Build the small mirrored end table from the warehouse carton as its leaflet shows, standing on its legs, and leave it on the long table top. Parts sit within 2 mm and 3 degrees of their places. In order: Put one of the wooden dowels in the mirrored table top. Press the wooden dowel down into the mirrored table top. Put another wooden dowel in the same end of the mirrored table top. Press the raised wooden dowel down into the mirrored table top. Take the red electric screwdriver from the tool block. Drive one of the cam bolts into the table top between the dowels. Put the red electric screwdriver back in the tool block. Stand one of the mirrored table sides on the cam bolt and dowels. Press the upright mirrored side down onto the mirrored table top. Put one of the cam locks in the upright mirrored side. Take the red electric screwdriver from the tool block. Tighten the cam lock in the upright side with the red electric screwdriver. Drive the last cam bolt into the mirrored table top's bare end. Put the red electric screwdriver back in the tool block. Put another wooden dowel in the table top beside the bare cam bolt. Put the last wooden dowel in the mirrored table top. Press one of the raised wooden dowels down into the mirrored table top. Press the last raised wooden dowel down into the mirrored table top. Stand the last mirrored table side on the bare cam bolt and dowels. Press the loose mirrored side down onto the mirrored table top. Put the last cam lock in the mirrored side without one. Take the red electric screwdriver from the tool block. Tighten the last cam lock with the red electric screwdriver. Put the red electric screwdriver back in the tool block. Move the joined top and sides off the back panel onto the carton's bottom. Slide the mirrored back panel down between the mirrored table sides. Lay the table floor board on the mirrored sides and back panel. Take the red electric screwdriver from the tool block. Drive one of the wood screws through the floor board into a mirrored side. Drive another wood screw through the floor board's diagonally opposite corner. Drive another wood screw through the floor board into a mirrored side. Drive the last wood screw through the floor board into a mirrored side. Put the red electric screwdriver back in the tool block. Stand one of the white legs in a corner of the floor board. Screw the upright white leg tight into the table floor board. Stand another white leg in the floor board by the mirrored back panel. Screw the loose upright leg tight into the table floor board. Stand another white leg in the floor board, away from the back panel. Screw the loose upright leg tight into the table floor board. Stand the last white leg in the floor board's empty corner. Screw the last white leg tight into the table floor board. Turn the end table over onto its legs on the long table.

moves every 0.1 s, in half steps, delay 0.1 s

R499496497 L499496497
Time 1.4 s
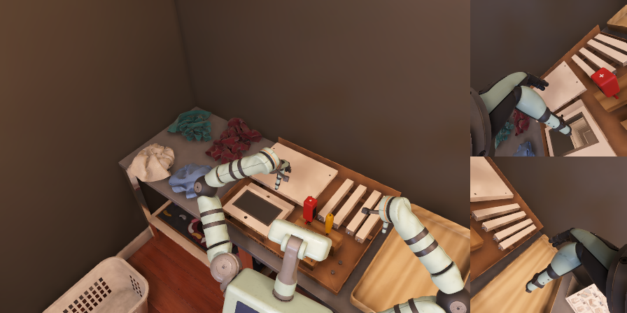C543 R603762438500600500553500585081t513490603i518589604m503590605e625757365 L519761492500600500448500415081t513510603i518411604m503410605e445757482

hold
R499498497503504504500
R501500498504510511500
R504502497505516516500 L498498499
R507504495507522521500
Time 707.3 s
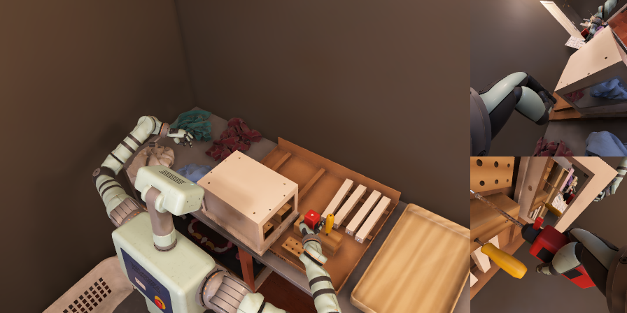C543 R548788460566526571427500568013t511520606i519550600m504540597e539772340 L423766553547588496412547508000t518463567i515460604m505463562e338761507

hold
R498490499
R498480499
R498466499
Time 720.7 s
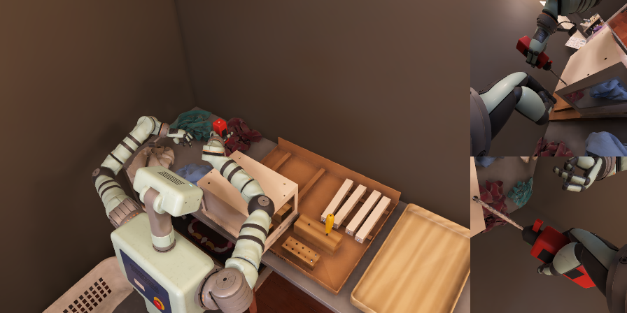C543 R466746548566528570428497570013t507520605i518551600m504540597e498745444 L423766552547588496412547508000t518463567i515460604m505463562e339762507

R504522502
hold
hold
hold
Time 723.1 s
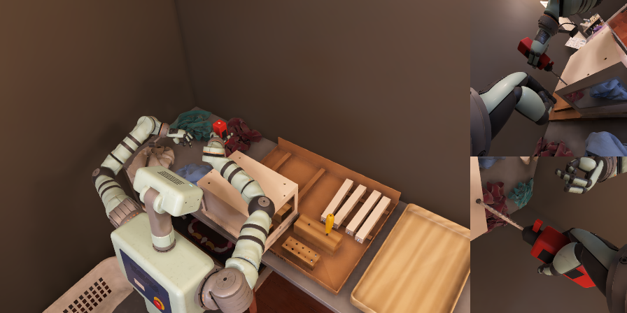C543 R466747548566528570428497569013t507520605i518551600m504540597e498746444 L423766553547588496412547508000t518463567i515460604m505463562e339762507

hold
hold
hold
R505520503
R505522503
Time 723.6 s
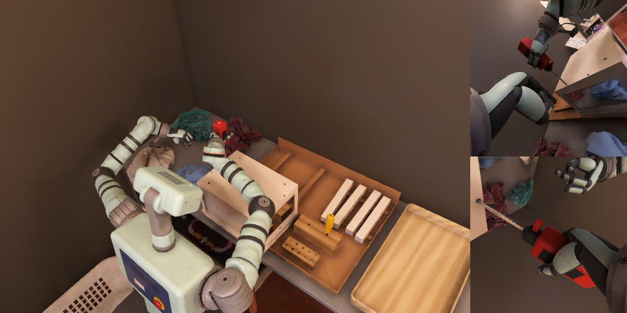C543 R466747548566528570428497569013t507520605i518551600m504540597e498746444 L423766552547588496412547508000t518463567i515460604m505463562e339762507

hold
hold
hold
hold
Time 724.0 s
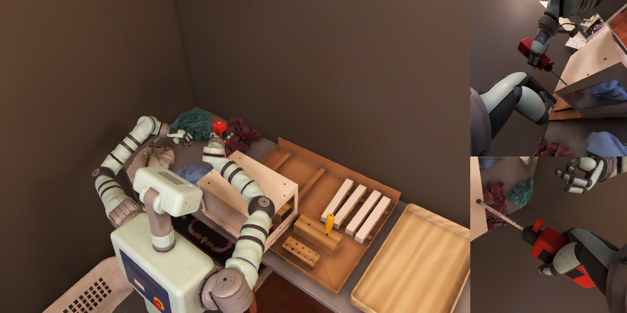C543 R466747548566528570428497569013t507520605i518551600m504540597e498746444 L423765552547588496412547509000t518463567i515460604m505463562e339762507

hold
hold
hold
hold
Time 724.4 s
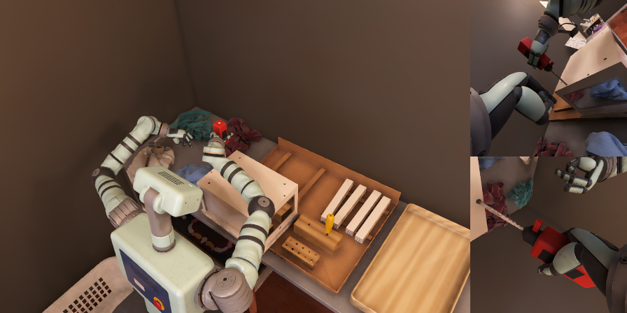C543 R466747548566528570428497569013t507520605i518551600m504540597e498746444 L423766552547588496412547509000t518463567i515460604m505463562e339762507

hold
R505520503
hold
hold
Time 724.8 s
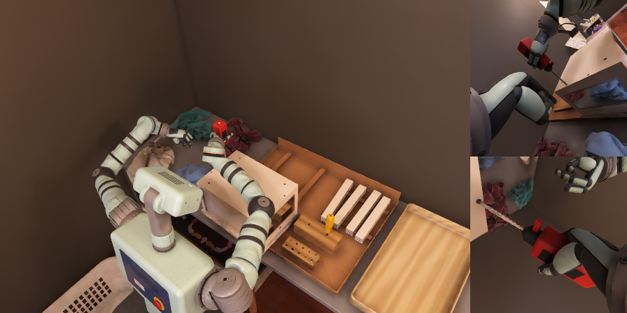C543 R466747548566528570428497569013t507520605i518551600m504540597e498746444 L423766552547588496412547508000t518463567i515460604m505463562e339762507

hold
hold
hold
R505522503
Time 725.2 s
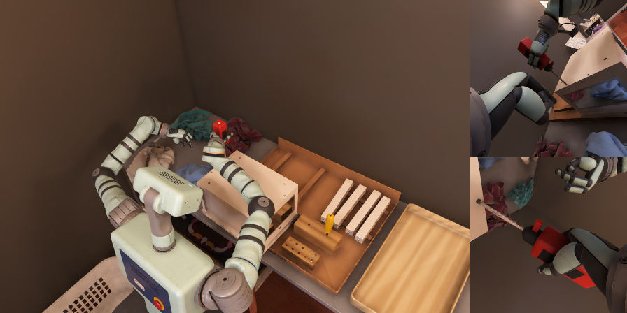C543 R466747548566528570428497569013t507520605i518551600m504540597e498746444 L423765552547588496412547508000t518463567i515460604m505463562e339762507

hold
hold
hold
hold
hold
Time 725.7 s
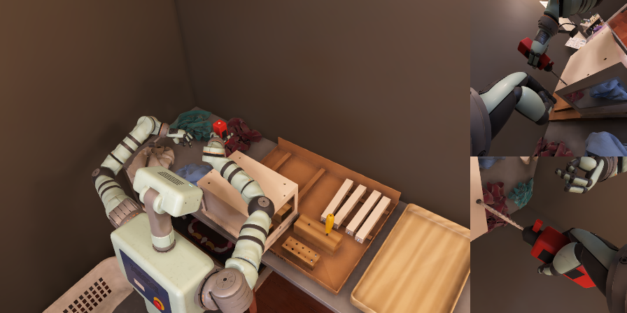C543 R466747548566528570428497569013t507520605i518551600m504540597e498746444 L423765552547588496412547509000t518463567i515460604m505463562e339762507

hold
hold
hold
hold
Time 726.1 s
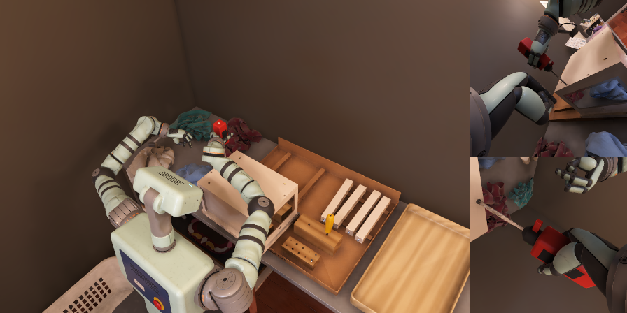C543 R466747548566528570428497569013t507520605i518551600m504540597e498746444 L423765552547588496412547509000t518463567i515460604m505463562e339762507

hold
hold
R505512503
R504502502
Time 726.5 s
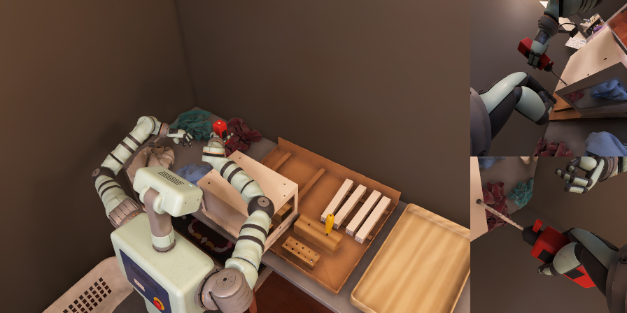C543 R466747548566528569428497570013t507520605i518551600m504540597e498746444 L423765552547588496412547509000t518463567i515460604m505463562e339762507

R504486502
R502470496
R499458493
R497460492
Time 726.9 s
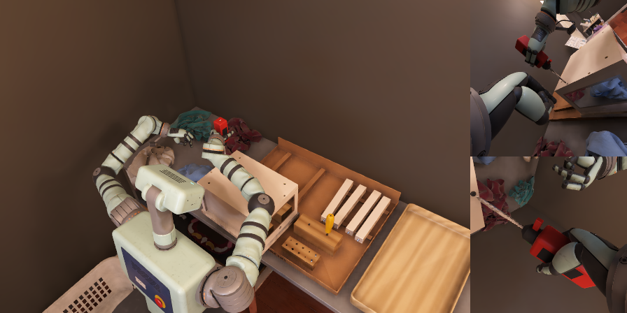C543 R467744549567527569429499570013t510520606i519551600m504540597e497744444 L423766554547588495412547508000t518463567i515460604m505463562e338761507

R499474493
R500490496
hold
hold
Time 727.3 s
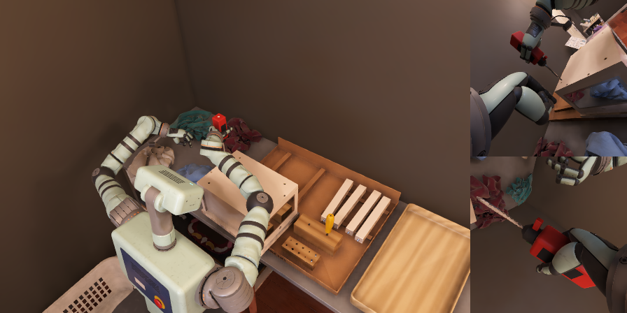C543 R467740549568526569429499571013t510520606i519551600m504540597e496741445 L423766553547588496412547508000t518463567i515460604m505463562e338761507

hold
hold
R507486486
R517472475
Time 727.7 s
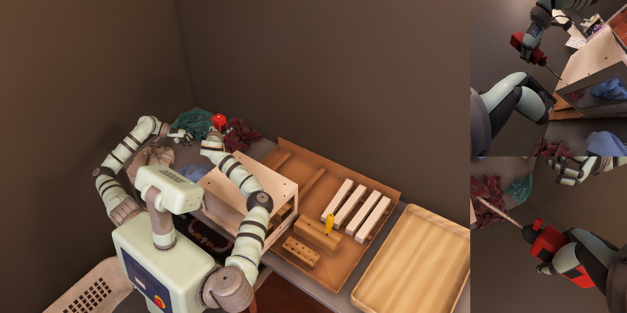C543 R467740549568526569429499571013t510520606i519551600m504540597e496741445 L423766553547588496412547508000t518463567i515460604m505463562e338761507

R530458457
R545448442
R554448431e569482465
R560454425497500501500e571486460
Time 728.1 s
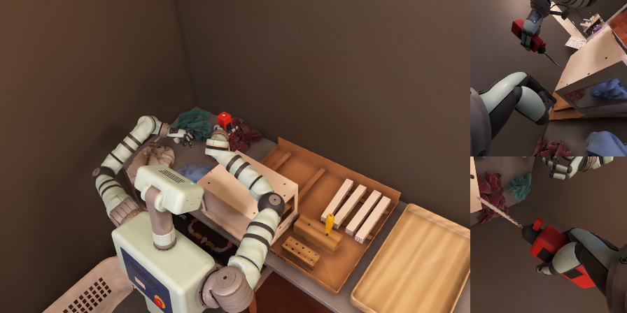C543 R474731539568526569429498570013t510520606i519551600m504540597e506739441 L423766553547588496412547508000t518463567i515460604m505463562e338761507

R564466420e572496453
R568478417
R568490417
R569500416
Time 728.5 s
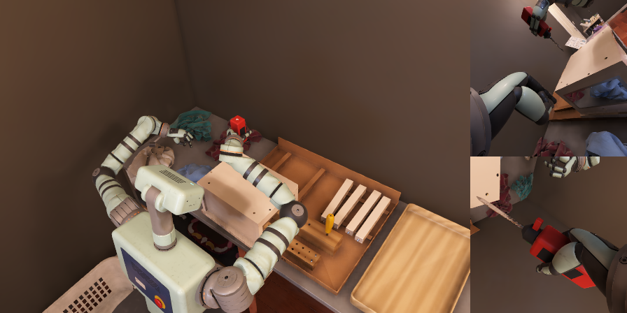C543 R489725522567526569429499570013t510520606i519551600m504540597e523738430 L423766553547588496412547508000t518463567i515460604m505463562e338761507

R569508416
R569516416497500501500
R566522417
R565526418
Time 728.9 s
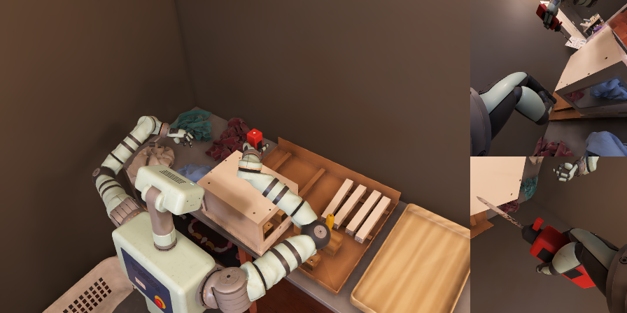C543 R505729502567527569428499569013t510520606i519551600m504540597e541744409 L423766553547588496412547508000t518463567i515460604m505463562e338761507

R564532420
R563538422
R563542422
R562544424
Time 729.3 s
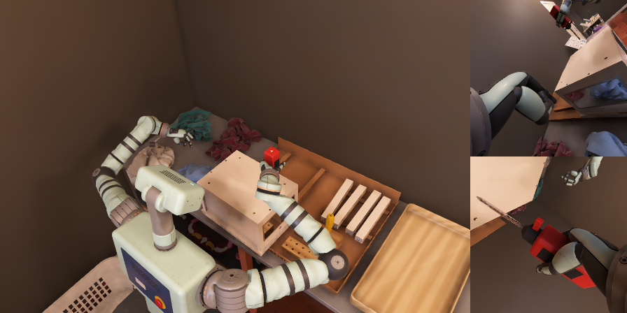C543 R517736487567527569428499570013t510520606i519551600m504540597e547748392 L423766553547588496412547508000t518463567i515460604m505463562e338762507

R559550426497500501500
R558554428
R555560429
R553566433
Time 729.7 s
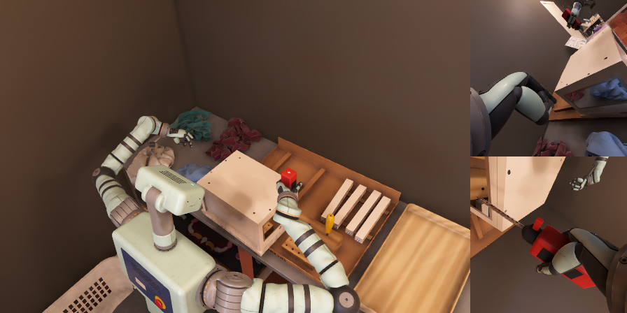C543 R530748471567527569428500569013t510520606i519551600m504540597e550752365 L423766553547588496412547508000t518463567i515460604m505463562e338762507

R551570438
R547574441
R544578444
R540580446
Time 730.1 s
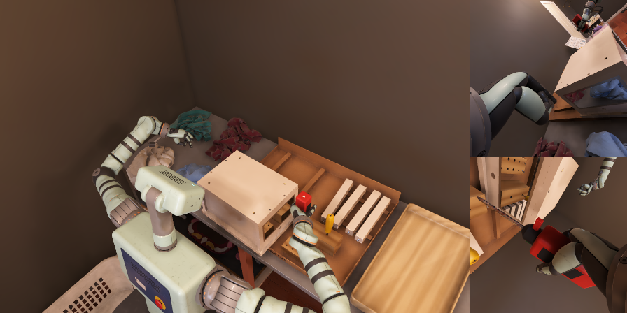C543 R541764458567527569428500569013t510520606i519551600m504540597e544754343 L423766553547588496412547508000t518463567i515460604m505463562e338762507

R536578455
R529574463
R518562473
R508548484
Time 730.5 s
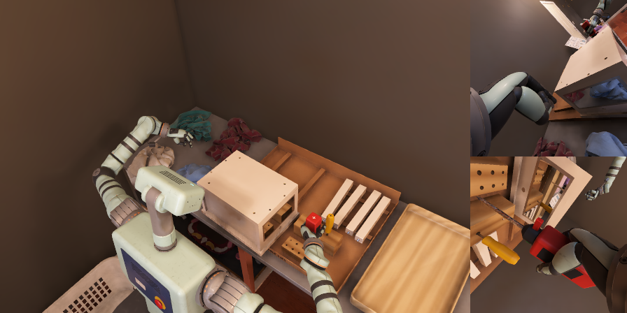C543 R548782449567527569428500569013t510520606i519551600m504540597e538759331 L423766553547588496412547508000t518463567i515460604m505463562e338762507

R501532494
R499518497
hold
hold
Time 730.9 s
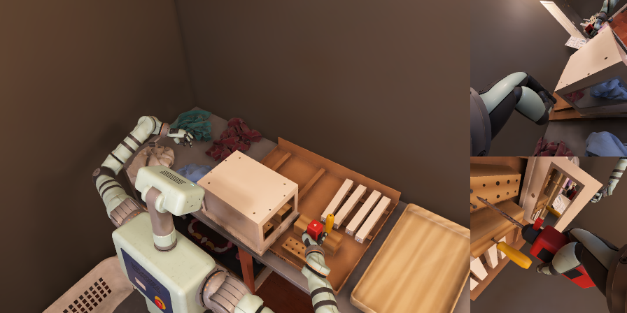C543 R549789448567527569428500569013t510520606i519551600m504540597e536765330 L423766553547588496412547508000t518463567i515460604m505463562e338762507

R498496499499498502500
hold
R499496497
hold
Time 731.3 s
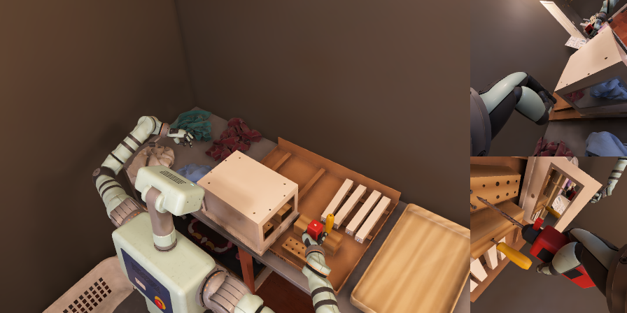C543 R549789448566528570427500569013t510520606i519551600m504540597e536764330 L423766553547588496412547508000t518463567i515460604m505463562e338762507

R497496496
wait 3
R498496499
R497496501
hold
hold
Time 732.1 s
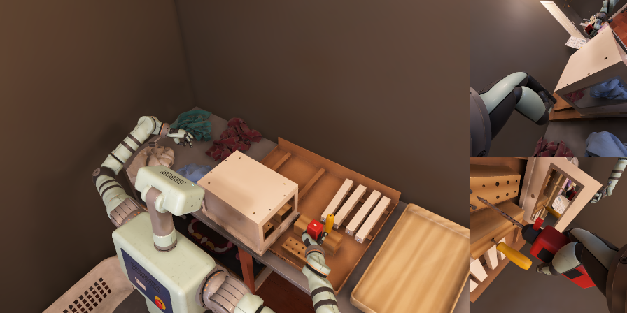C543 R549789449566528570427500569013t510520606i519551600m504540597e536764330 L423766553547588496412547508000t518463567i515460604m505463562e338762507

hold
R498502499
R498506499
R498506499
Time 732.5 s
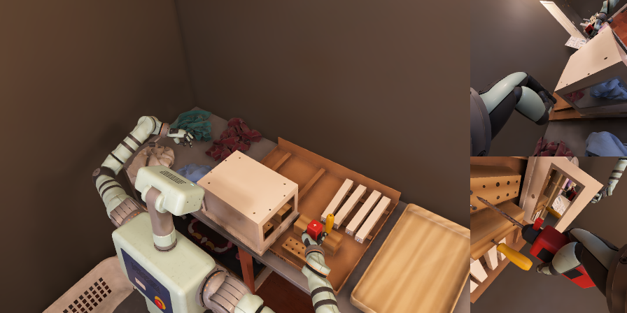C543 R549790449566528570427500569013t510520606i519551600m504540597e536765330 L423766553547588496412547508000t518463567i515460604m505463562e338762507

R498508499
R498504499
R498502499
R499502497
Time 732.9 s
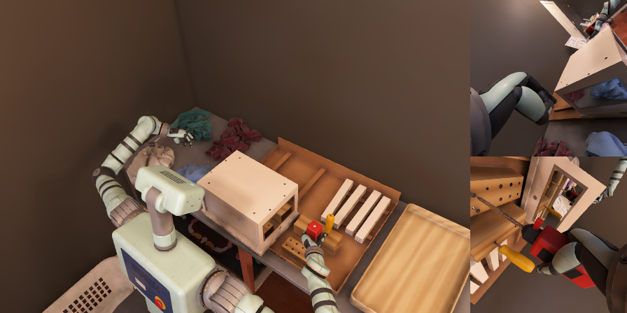C543 R549791449566528570427500569013t510520606i519551600m504540597e536767331 L423766553547588496412547508000t518463567i515460604m505463562e338762507

R499504497
R499504497
R499502497
hold
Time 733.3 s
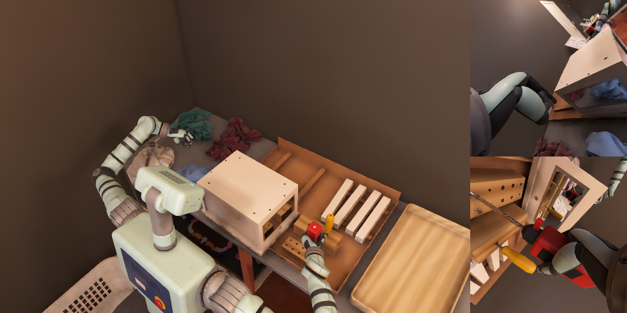C543 R549793449566528570427500569013t510520606i519551600m504540597e536768331 L423766553547588496412547508000t518463567i515460604m505463562e338762507

hold
hold
hold
hold
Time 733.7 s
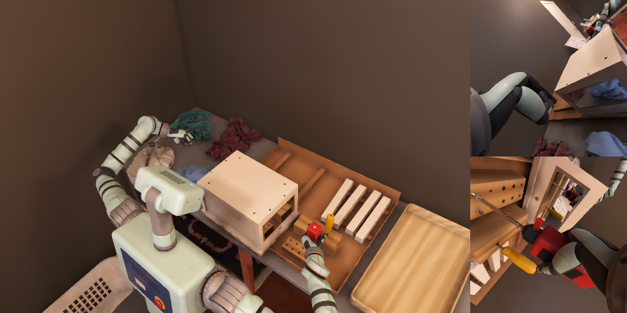C543 R549793449566528570427500569013t510520606i519551600m504540597e536768331 L423766553547588496412547508000t518463567i515460604m505463562e339762507

hold
hold
R498492499
R498488499
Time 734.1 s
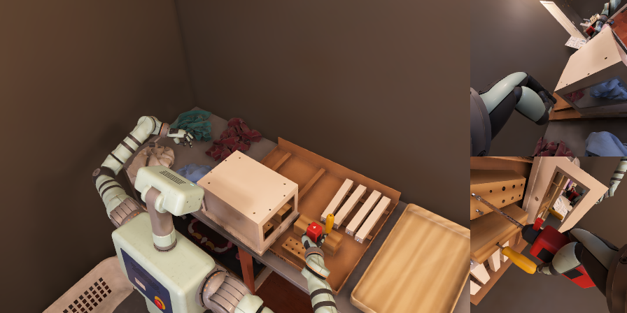C543 R549793449566528570427500569013t510520606i519551600m504540597e536768331 L423766553547588496412547508000t518463567i515460604m505463562e338762507

R499480497
R499476497
R497480496
R497484496
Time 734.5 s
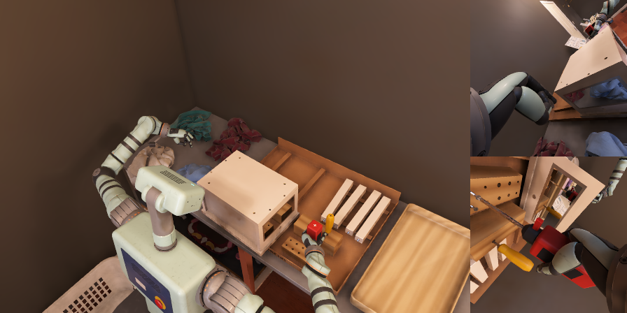C543 R549790449566528570427500569013t510520606i519551600m504540597e536766331 L423766553547588496412547508000t518463567i515460604m505463562e338762507

hold
R498494499
hold
hold
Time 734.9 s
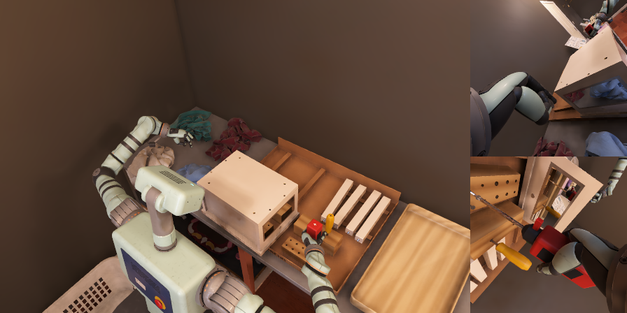C543 R549789449566528570428500569013t510520606i519551600m504540597e536765331 L423766553547588496412547508000t518463567i515460604m505463562e338762507

hold
R499488497
R499480497
R496470498
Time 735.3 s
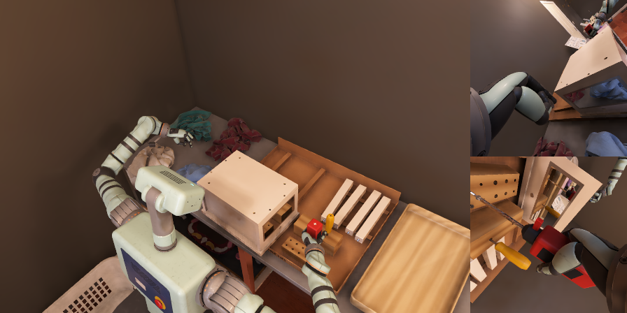C543 R549787449566528570427500569013t510520606i519551600m504540597e537764331 L423766553547588496412547508000t518463567i515460604m505463562e338762507

R492458503
R484442510
R476428517
R465418525e520474532
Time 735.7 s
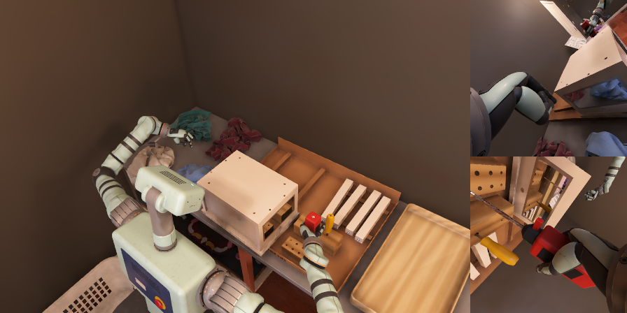C543 R546775452566528570428500569013t510520606i519551600m504540597e539756333 L423766553547588496412547508000t518463567i515460604m505463562e338762507

R457412532500500500500e524474546
R454410535
R454410535
R454410535
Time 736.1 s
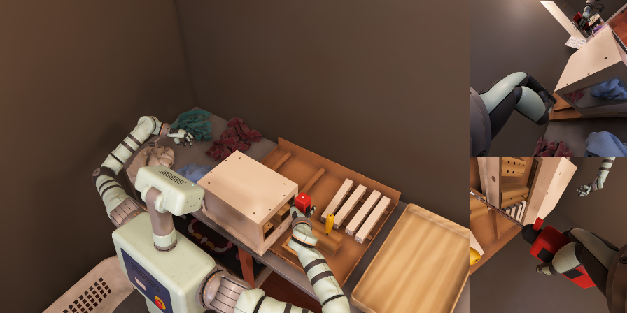C543 R538759459567528569428500569013t510520606i519551600m504540597e544751341 L423766553547588496412547508000t518463567i515460604m505463562e338762507

R452410534
R451410536
R450412538
R448414541502500501500
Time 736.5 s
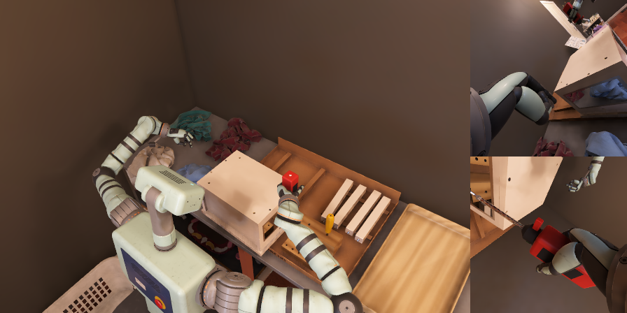C543 R528740467566528569428500569013t510520606i519551600m504540597e549746357 L423766553547588496412547508000t518463567i515460604m505463562e338761507

R446416540
R444418541500500500500
R442422545
R438426548
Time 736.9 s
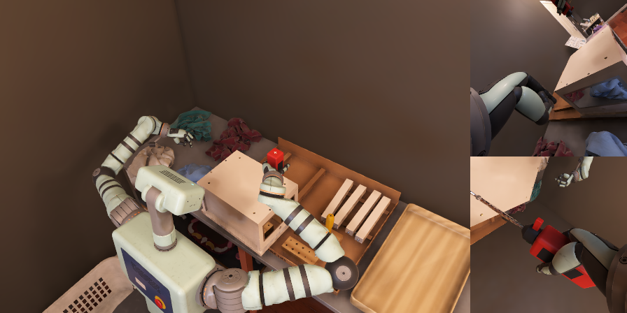C543 R516723477567528569428500570013t510520606i519551600m504540597e549736379 L423766553547588496412547508000t518463567i515460604m505463562e338761507

R436432549502500501500
R432440551
R429450554
R427462557502500501500
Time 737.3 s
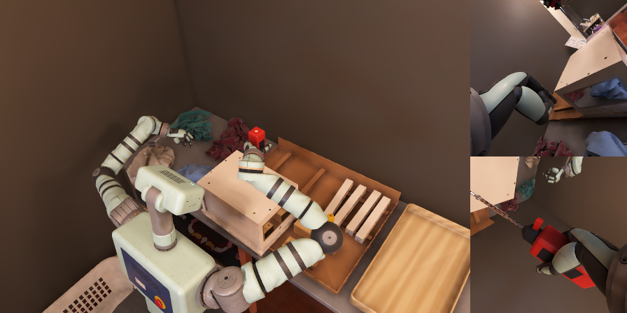C543 R501710490567528568429500570013t510520606i519551600m504540597e542725399 L423766553547588496412547508000t518463567i515460604m505463562e338761507

R426474559
R423490560502500501500
R422504562
R425516561
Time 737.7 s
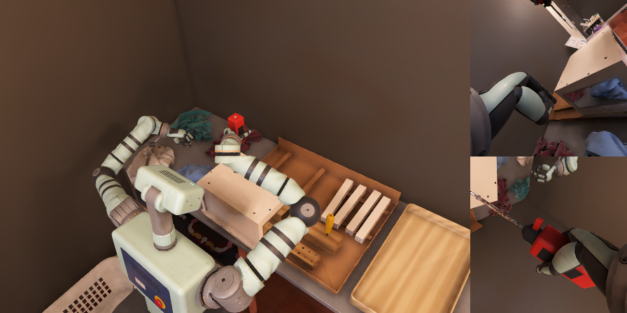C543 R485706504568528568429500571013t510520606i519551600m504540597e529717417 L423766553547588496412547508000t518463567i515460604m505463562e338761507

R426528559
R430538557502500501500
R433546554
R434552552
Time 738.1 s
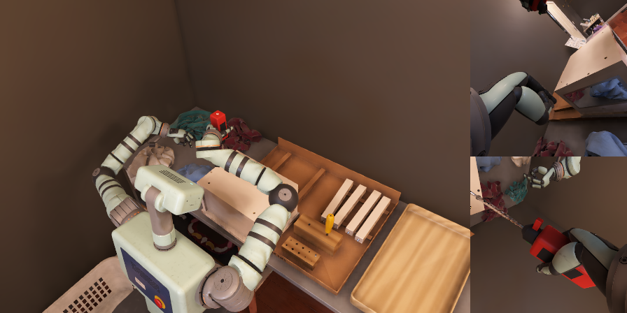C543 R466715519569528567430500571013t510520606i519551600m504540597e511719434 L423766553547588496412547508000t518463567i515460604m505463562e338761507

R437554551
R444556546
R453554537
R468546524
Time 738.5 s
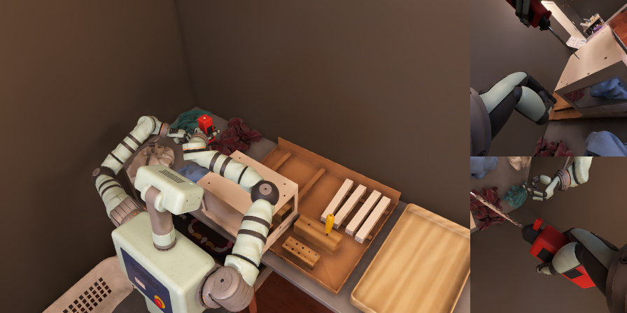C543 R453728530569528567430500571013t510520606i519551600m504540597e499726442 L423766553547588496412547508000t518463567i515460604m505463562e338761507

R485538513502500501500
R496526503
R502514496
R503504495
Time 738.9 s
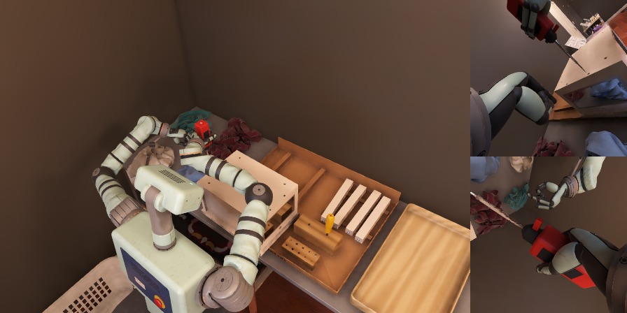C543 R451735532569527567430500572013t510520606i519551600m504540597e496730444 L423766553547588496412547508000t518463567i515460604m505463562e338761507

hold
hold
R499496497
hold
hold
